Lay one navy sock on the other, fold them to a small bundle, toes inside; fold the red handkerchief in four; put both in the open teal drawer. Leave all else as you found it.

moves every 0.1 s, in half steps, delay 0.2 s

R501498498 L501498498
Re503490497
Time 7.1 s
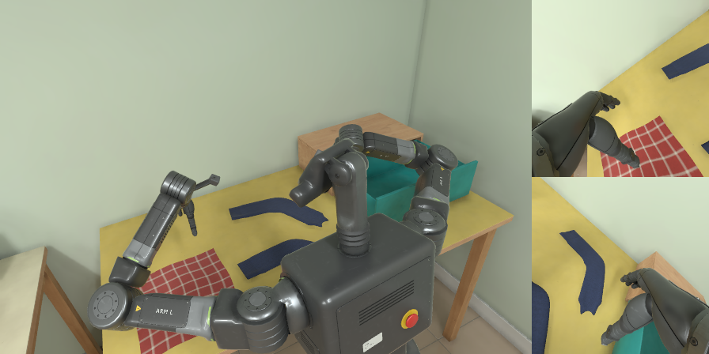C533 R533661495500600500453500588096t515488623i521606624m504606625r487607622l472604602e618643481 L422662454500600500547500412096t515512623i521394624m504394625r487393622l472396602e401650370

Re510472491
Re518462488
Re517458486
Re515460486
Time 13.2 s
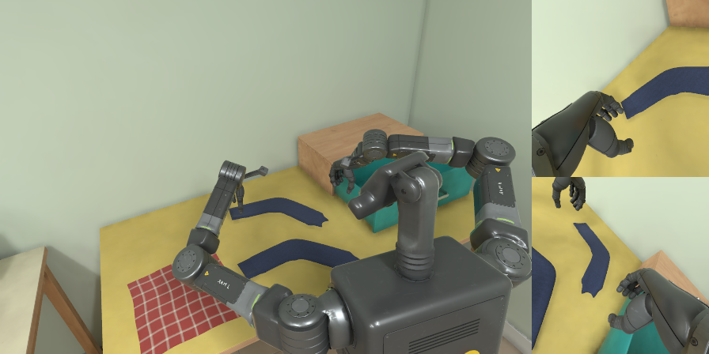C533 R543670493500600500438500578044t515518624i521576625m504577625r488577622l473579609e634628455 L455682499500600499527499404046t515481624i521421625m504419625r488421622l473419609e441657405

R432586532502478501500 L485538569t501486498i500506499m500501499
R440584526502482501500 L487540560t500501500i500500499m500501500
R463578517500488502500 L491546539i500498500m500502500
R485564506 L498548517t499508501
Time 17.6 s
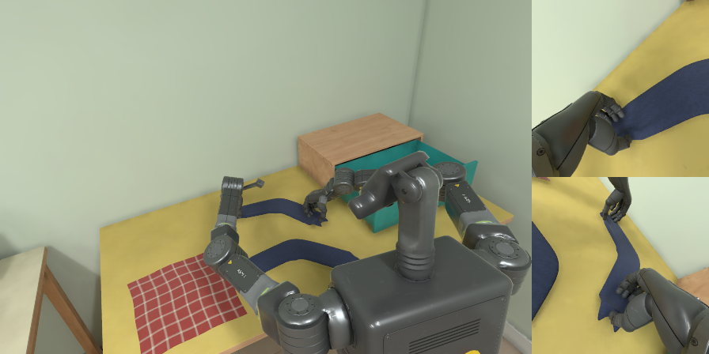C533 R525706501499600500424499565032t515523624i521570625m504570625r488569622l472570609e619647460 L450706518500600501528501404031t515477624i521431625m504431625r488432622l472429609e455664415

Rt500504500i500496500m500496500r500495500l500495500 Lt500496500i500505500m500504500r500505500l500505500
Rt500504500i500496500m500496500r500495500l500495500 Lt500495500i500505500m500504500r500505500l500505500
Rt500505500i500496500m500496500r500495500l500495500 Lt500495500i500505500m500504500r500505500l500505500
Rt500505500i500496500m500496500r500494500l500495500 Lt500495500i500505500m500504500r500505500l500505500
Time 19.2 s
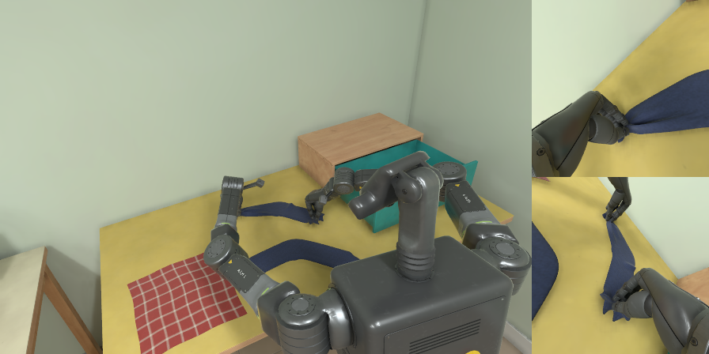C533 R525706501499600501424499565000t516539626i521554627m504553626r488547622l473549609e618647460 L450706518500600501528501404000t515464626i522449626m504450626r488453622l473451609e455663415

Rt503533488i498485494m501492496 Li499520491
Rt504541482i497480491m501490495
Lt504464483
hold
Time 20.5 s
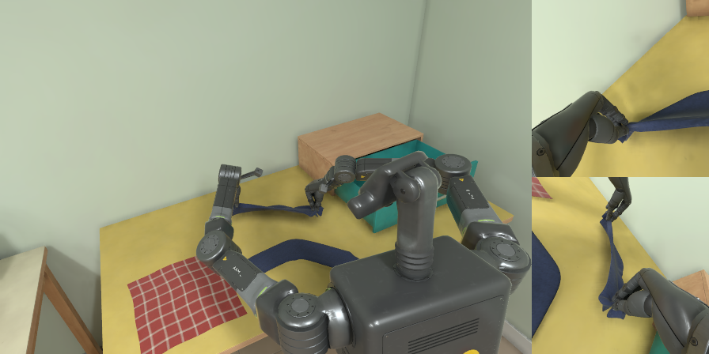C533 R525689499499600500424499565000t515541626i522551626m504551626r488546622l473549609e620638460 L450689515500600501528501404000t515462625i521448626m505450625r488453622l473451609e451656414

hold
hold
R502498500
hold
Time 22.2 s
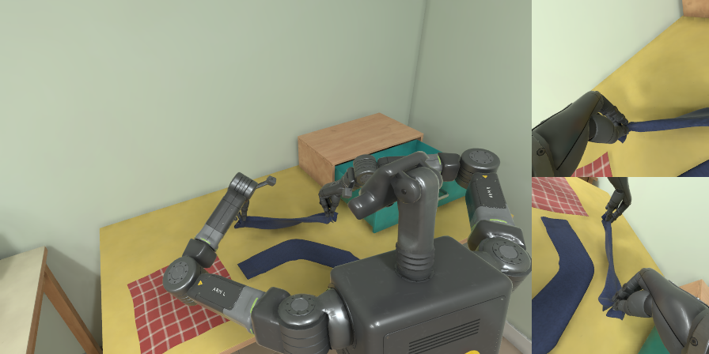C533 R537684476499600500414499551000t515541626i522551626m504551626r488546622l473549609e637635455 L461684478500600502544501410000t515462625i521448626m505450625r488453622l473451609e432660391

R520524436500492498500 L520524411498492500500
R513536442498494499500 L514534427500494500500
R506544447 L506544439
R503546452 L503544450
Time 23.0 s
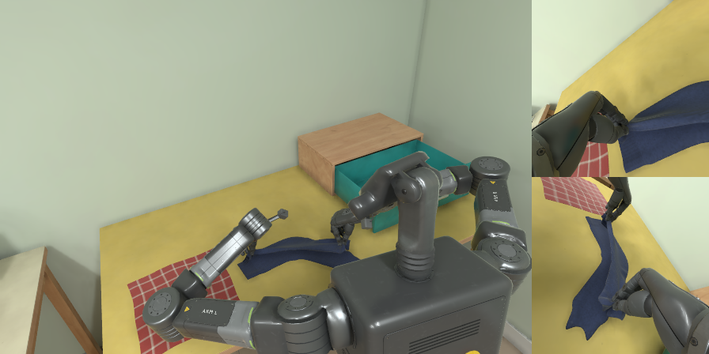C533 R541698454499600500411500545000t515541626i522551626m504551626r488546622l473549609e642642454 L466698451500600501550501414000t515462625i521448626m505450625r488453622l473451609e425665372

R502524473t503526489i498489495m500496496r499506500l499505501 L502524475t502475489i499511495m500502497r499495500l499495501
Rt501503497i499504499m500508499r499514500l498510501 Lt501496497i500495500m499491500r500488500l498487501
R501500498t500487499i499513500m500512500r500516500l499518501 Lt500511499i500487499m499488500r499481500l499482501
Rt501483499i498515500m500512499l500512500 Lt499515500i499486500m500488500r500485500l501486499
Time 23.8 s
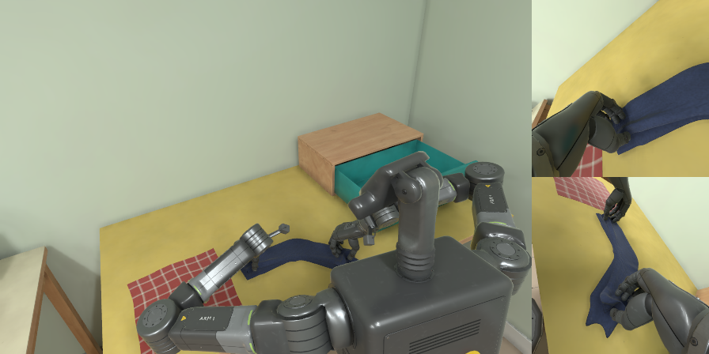C533 R542703449500600499411500545028t515525624i520568625m504568625r488566622l472567610e641645455 L466704446500600501550501414027t515474625i521432625m504433625r487433622l473431609e424666367

R502486500t500493500i500507500m500508500r500509500l500509500 L501486498t500506500i500494500m500494500r500493500l500493500
R502476500t500488500i500513500m500513500r500513500l501511500 L501474498500504500500t500509500i500491500m500491500r500490500l500490500
R501478498t500487500i500513500m500513500r500511500l500512500 L501476498500514502500e494482491
R501488498502500501500r500508500l500508499 L502486500500524502500e489480480
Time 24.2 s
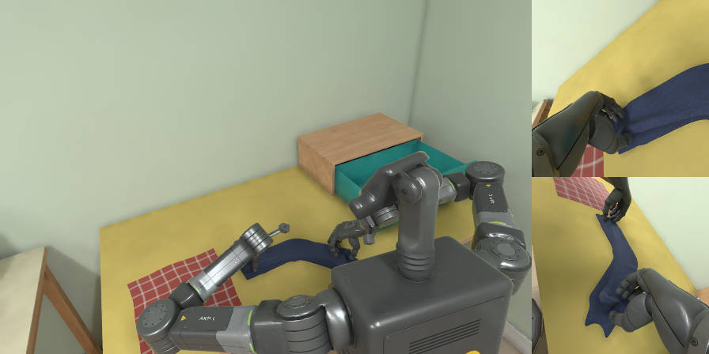C533 R542702449500600499411500545037t515521624i521573625m504573625r487573622l472575610e641645455 L466702446500600501550501413034t515477624i521428626m504429625r487428622l473426609e424666367

L502496500502532500500
R501498498 L502498500502536500500
Rl500501500 L501498498502538500500
L501496498502540500500
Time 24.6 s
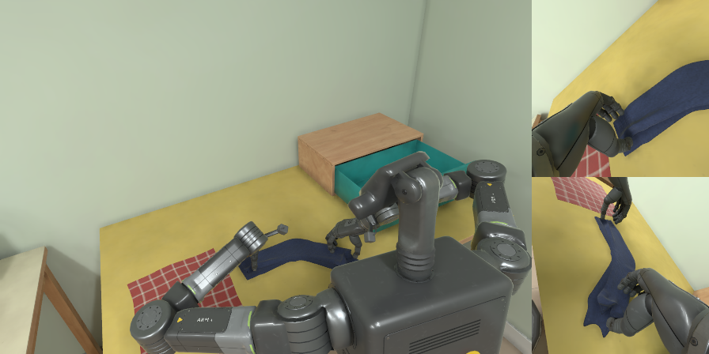C533 R542700449499600500411499545058t515510624i521583625m504583625r487583622l472585609e641644454 L466700446500600502531502405045t515483624i521423626m504423625r488422622l473420609e422662362

R501498498 L501496498502540500500
R501498498500500502500 L502496500500538500500
L502498500500538500500
R501498498 L502498500500538500500
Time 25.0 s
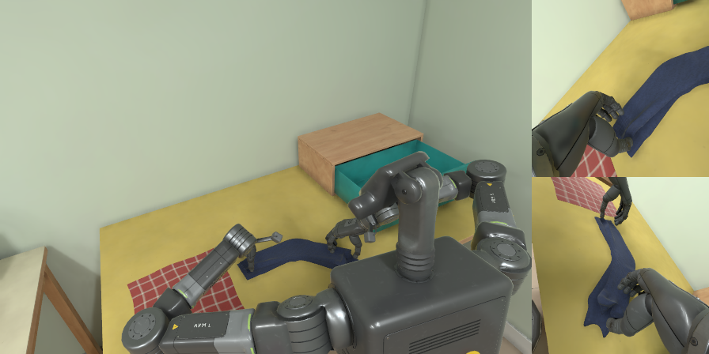C533 R542700448499600500411499545058t515510624i521583625m504583625r487583622l472586609e641644454 L466700446501600502504502400045t515483624i521423626m504423625r488422622l473420609e421659356

L501498498502540500500
L501498498502540500500
R501498498500500502500 L501498498502540500500
L502498500502538500500
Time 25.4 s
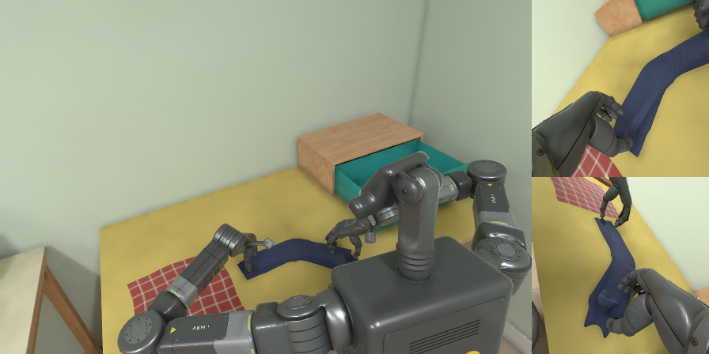C533 R541700448498600500411498545058t515510624i521583625m504583625r487583622l472586609e642644454 L466700446501600502477503403045t515483624i521423626m504423625r488422622l473420609e420658353

L504496499502540500500
R501498498 L502496500502540500500
L502496500502540500500
R501498498502500501500 L502498500500538500500
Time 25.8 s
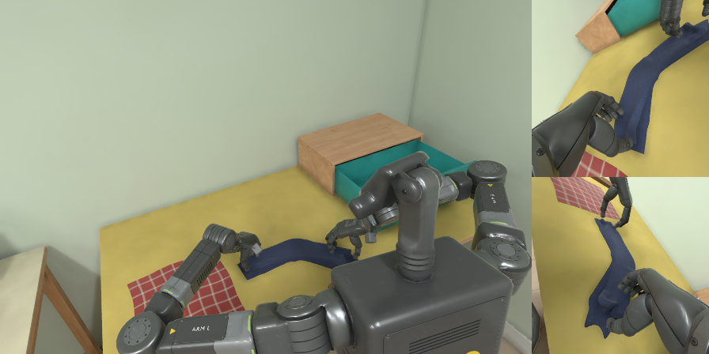C533 R541700448497600501411497545058t515510624i521583625m504583625r487583622l472586609e642644454 L467700446503600503452504412045t515483624i521423626m504423625r488422622l473420609e420658353

L503498497500540500500
L503498497500540500500
R501498498 L501498498502540500500
L502498500502538500500
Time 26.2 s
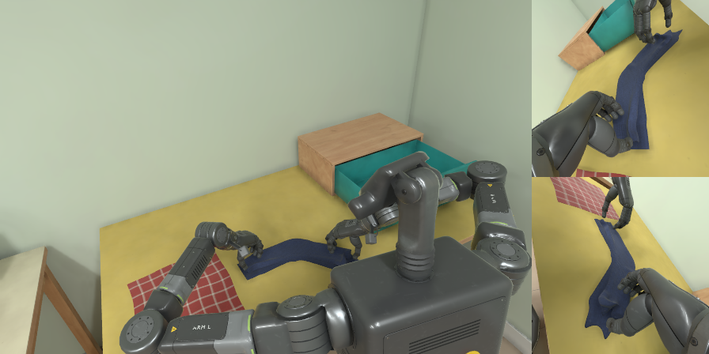C533 R541700448497600501411496545058t515510624i521583625m504583625r487583622l472586609e642644454 L467700446504600503433504426045t515483624i521423626m504423625r488422622l473420609e421659355

R501498498500500502500 L502496500500534500500e504504526
L502496500500528500500
L502496500500518502500
hold
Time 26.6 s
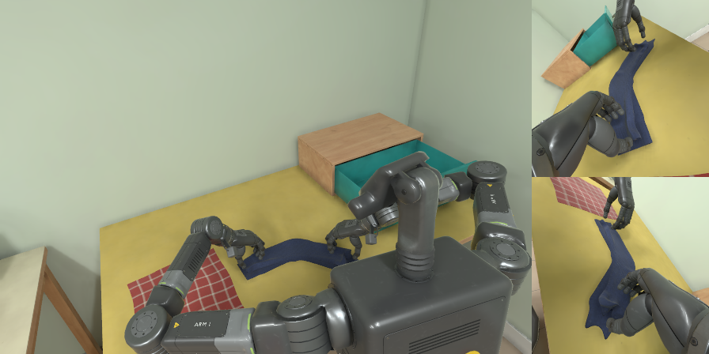C533 R541700448496600502411496545058t515510624i521583625m504583625r487583622l472586609e642645454 L467700446505600502415505447045t515483624i521423626m504423625r488422622l473420609e422661361

L501498498500502500500
hold
hold
hold
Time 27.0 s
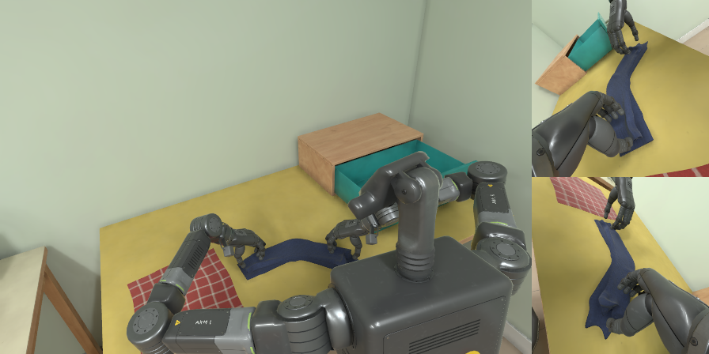C533 R541700448496600502411496545058t515510624i521583625m504583625r487583622l472586609e642645454 L467700446505600502413505450045t515483624i521423626m504423625r488422622l473420609e422661362

R501510496 L500510498
R500524492500502500500 L499524496500500502500
R500532490 L497532495
R498528492t500504500i500497500m500497500r500497500l500496500 L497528497500502502500t500496500i500503500m500502500r500503500l500503500
R499518494t500509500i500491500m500492500r500492500l500491500 L500518498t500490500i500509500m500508500r500509500l500508500
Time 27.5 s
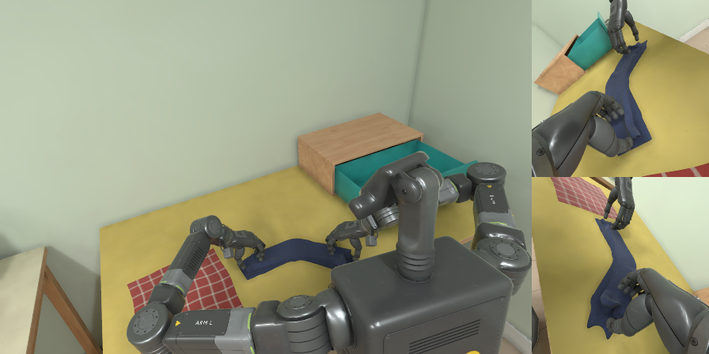C533 R541703447496600501411496546059t515510624i521583625m504583625r487583622l472586609e641648454 L466703445504600502413505450045t515483624i521423626m504423625r488422622l473420609e422662361

R498506499t500513500i500488500m500488500r500488500l500487500 L504506499t500487500i500513500m500512500r500512500l500512500
Rt500512500i500488500m500488500r500488500l500488500 L504504499t500488500i500513500m500512500r500513500l500512500
R498504500t500510500i500488500m500488500r500487499l500488500 L504504501t501495499i500505499m500501500r500506500l500506500
R498504500t500509500i500489500m500488500r500494499l500495500 L504504501t502483495i499511497m500504499r500506500l500506500
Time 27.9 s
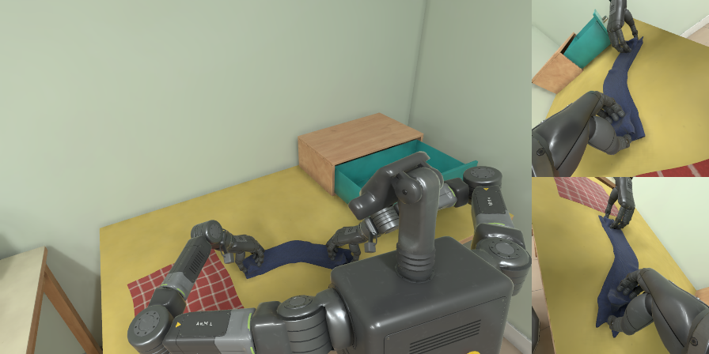C533 R540706446496600502411495545041t515519624i521574625m504575625r487574622l472575609e640649455 L466706445504600502413504451027t514473625i521432626m504432625r488432622l472430609e422663361

R500504502t500509500i500495500m500495500r500494500l500495500 L504504501t503473489i499517494m500507497r500504500l500505500
R502504501t500503500i500495500m500494500 Lt503473489i499518494m500508497
R502504501t500504500 L504502499t502484493m500506498r500502499
R500504502t501509497i500493498m500496499r500495500l501495500 L504500501t502488495i500513496r500502500l500501500
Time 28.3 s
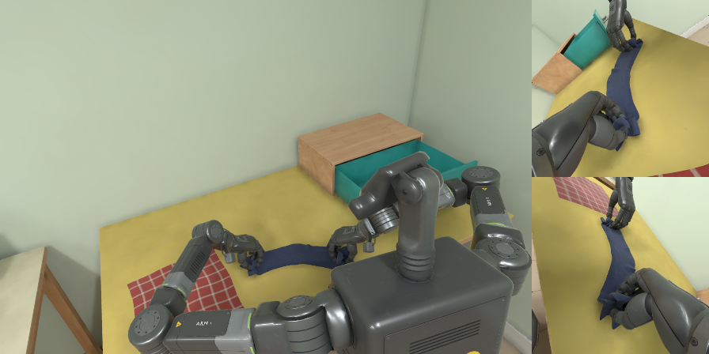C533 R539706447495600502411495545020t515530624i521564626m504565626r487564622l472566609e640649455 L467706446504600502413505451002t516456620i521440624m504438624r488440622l472438609e422663362

Rt502521493i499487496m500493497r500494500l501494500 Lt502490496i500512496m500504499r500502500l500502500
R502504500t502521492i499487495m500492497 L504502501t501492498i500511497m500503500r500502500
R500504500t501512496i499492498m500495499l500497500 L506502501t500496499i499509498r500502500l500502500
Rt501507498i500493498r500498500 Lt500499500i499507498m500502500r500502500
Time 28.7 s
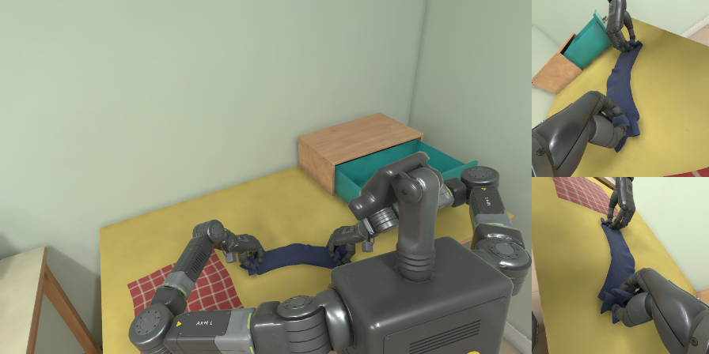C533 R539706447496600502411495545004t516541621i521558624m504560624r487558622l473560609e639649455 L467706446504600502413505451001t516456620i521440625m504439624r488442622l472440609e422663362

R500502502t501504499i500495499m500499500l500498500 L506502501t500501501i499506499r500502500l500502500
Rt500502500i500496499r500498500l500498500 Lt500503501i500504499m500501500
Rt501510497i500492498m500497500 Lt501495499i500507498m501502500
Rt502520491i499487495m501494498r500498499 Lt502483493i499512495m501505498r500501500
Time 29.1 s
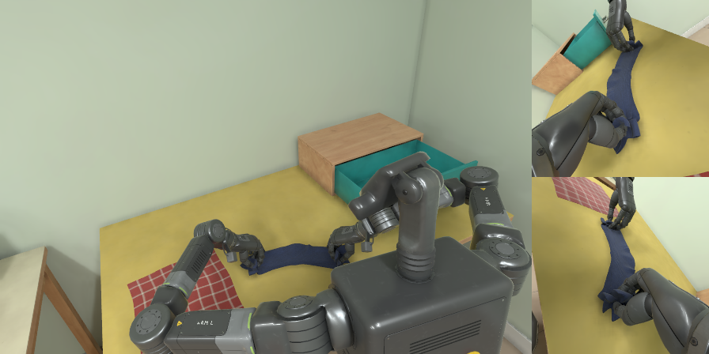C533 R538706447496600502411495545003t516540622i521558625m504558624r487556622l473557609e639649456 L468706446504600502413505451003t516459622i521442625m504441624r488444622l472442609e422664363

Rt503523489i499485494m501493497l500499500 Lt503477489i499515494m500506497l500501500
Rt503523489i499484494m501493497r500498500 Lm500507497r500501500
Rl500499500 Li499516494m500506498
Rt503523489l500499500 Lt503478490r500501500
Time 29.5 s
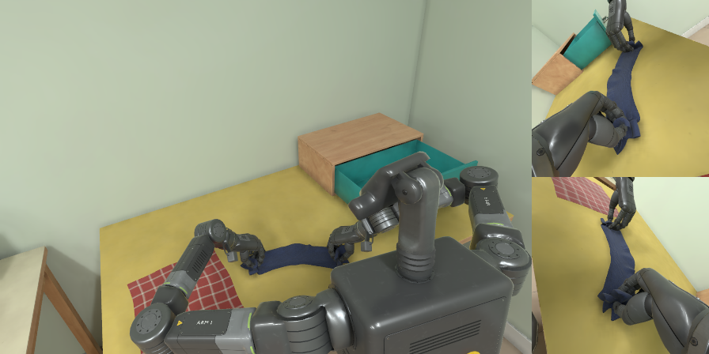C533 R538706447496600502411495545001t516541622i521557625m505557624r487553622l472555609e639649456 L469706446504600502413505451000t516457622i521442625m504442624r488445622l472444609e422664363

Ri499483493m500493497r500498500l500498500 Lm501506498r500501500l500501500
Rt503524488 Lt503478489i499517493m501507497r500502500
Rm500492497 Lt503477489i500518493l500502500
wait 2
Rt503525488 Lm500508497
Lr500501500
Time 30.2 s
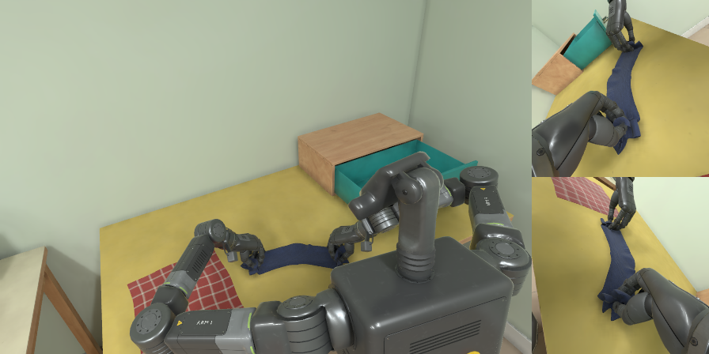C533 R538706447496600502411495545001t516541622i521557625m504556624r487552622l472553609e639649456 L468706447504600502413505451000t517457622i523442626m504443624r488447622l472446609e422664363

R500500500i499482493r500499499
R490480502500498498500l500499500
R477456505500496498500e469462509 Li497518493
R461432507500494498500m500492497r500499500
R452422507500492498500
R441426510500490498500t503526488
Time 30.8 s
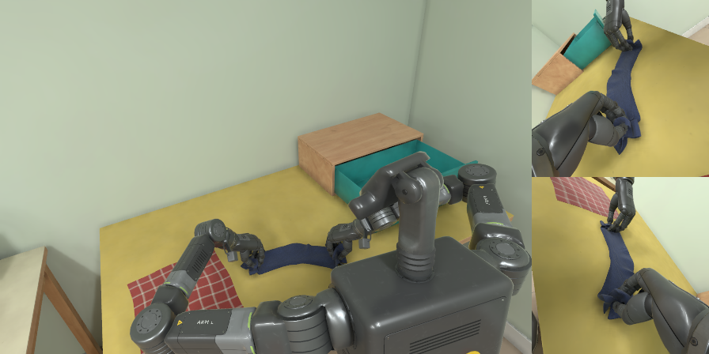C533 R535700448497600501410496544000t516541623i521557626m504555624r487551621l472552609e634643457 L468706447504600502413505451000t517457622i523442626m504443624r488448622l472446609e422664363

R429440514500488498500i499481493l500499500
R419462515500488500500 Li496518492
R413484516500486500500t503526487i499481492m501492497r500499500
R415504516500486498500t503527487i499480492l500499500
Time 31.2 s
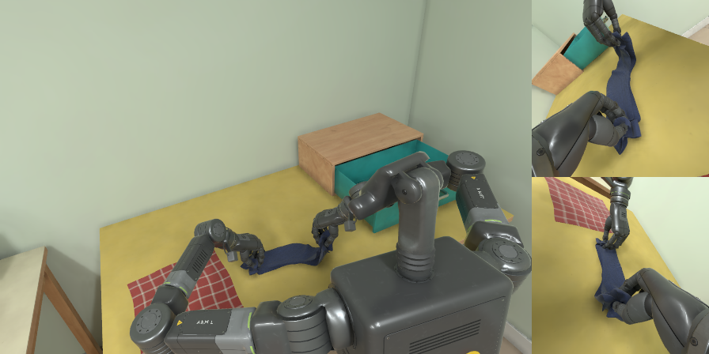C533 R522688450498600501407498537000t516541623i520557626m504554624r487550621l472552609e621636459 L468706447504600502413505451000t517457622i523442626m504443624r488448622l472446609e422664363

R424520516500486498500r500498500
R437534513500490500500i503480492 Lt504477489i501519493
R447542510500492500500t504528487l500499500
R457546508500494500500i502479491m501492496
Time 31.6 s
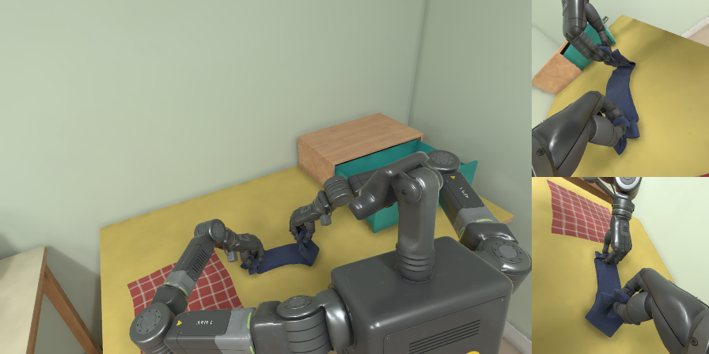C533 R506689453500600500404500528000t515540623i516557626m504553625r487549621l472551609e606638461 L468706446504600502413505451000t514457622i519442626m504443624r488448622l472446609e422664363

R461548507500494500500t502527487i496480491 Lm501508497r500501500l501501500
R466546506500494500500i498479491 Lt504476488i500519492
R472540504500494500500t504526487
R484524502t502516493i503485494m500497498r500505501l499504501 Li500520492
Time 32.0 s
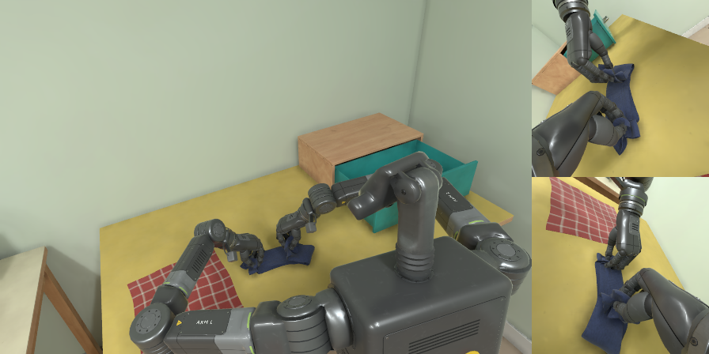C533 R497699455500600500403500524000t515542623i517557626m504553625r487548621l472550609e597644460 L468706447504600502413505451000t515457622i520442626m504444625r488449622l472446609e422663363

Rt501499499i505498498m500507500r500513501l499512501
Rt500488501i504507499m500510500r500516500l500514500
Rt498485502i502508499m500511501r501511500l501513500 Ll500501500
Rt499486502i501508500r501506499l501507499
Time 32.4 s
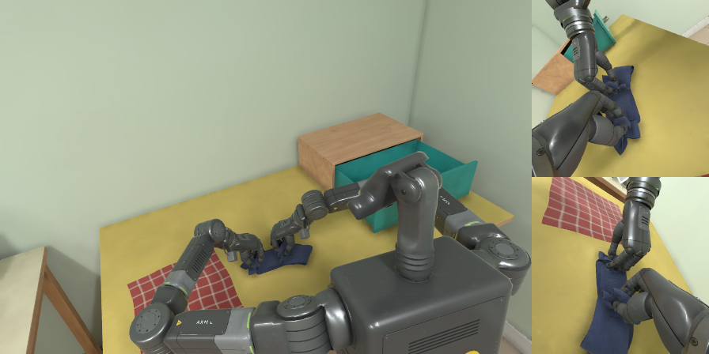C533 R493703456501600500402501522002t516541623i520559626m504557625r487557622l471558610e595646460 L468706447504600502413505451000t517457622i524443626m505444625r488449622l473447609e422663363

Rt499490501i500503500m500503500l501504499
hold
Ri500499500
Ri500499500
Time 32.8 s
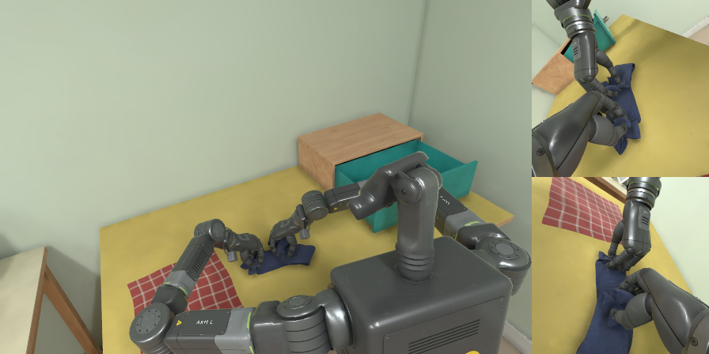C533 R493703455500600500402501522026t515526625i521566625m504566625r488565621l472567609e595647460 L468706447504600502413505451000t517457622i524443626m505444625r488449622l473448609e422663363

Rt500500499
Rt500505499i500498500m500499500r500496500l500495500
Rt501511498i500496499m500498499r500495500
Rt501515497i500494498m500497499
Rt501513497i500495498m500497499l500498500
